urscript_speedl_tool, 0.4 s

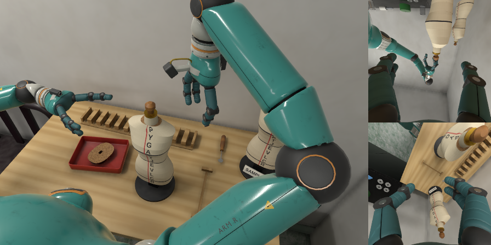R 53 383 436, 0 100 1, -36 -1 93, 59, tips 0 -39 145, 12 37 146, -12 38 147. L -239 497 536, 94 0 -35, 35 -1 94, 126, tips 0 75 146, 12 -74 147, -12 -74 146. Base. Camera 834, 3 70 71, 100 -5 0

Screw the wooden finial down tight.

halt
